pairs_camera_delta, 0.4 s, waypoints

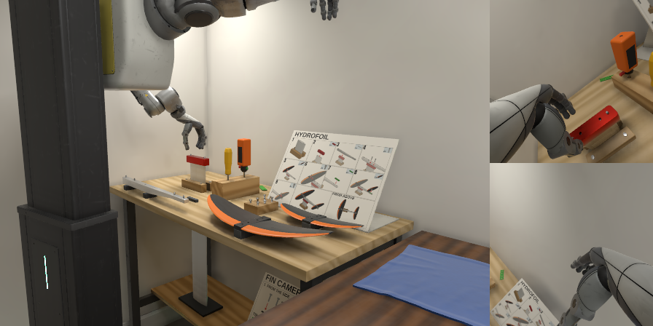R 240 -486 1226, -1 99 17, 56 -14 81, 104, tips 9 -10 133, 25 112 135, 7 113 135, -11 113 131. L -216 -72 1629, 0 99 16, -77 10 -63, 49, tips 13 -18 134, 25 -83 135, 7 -84 136, -12 -84 131. Base. Camera 391, 0 -99 -17

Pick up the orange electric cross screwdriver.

R: position x=+0 y=+0 z=+0 thumb thumb_x=+0 thumb_y=+0 thumb_z=+0 | L: position x=+126 y=-64 z=-69 rotation rx=+0.3 ry=-2.0 rz=-0.2 grip=+15 thumb thumb_x=-1 thumb_y=+7 thumb_z=+0 index index_x=+0 index_y=-8 index_z=+1 middle middle_x=+0 middle_y=-7 middle_z=+0 ring ring_x=+1 ring_y=-8 ring_z=+0 | base forward=+0 left=+0 turn_left=+0.0
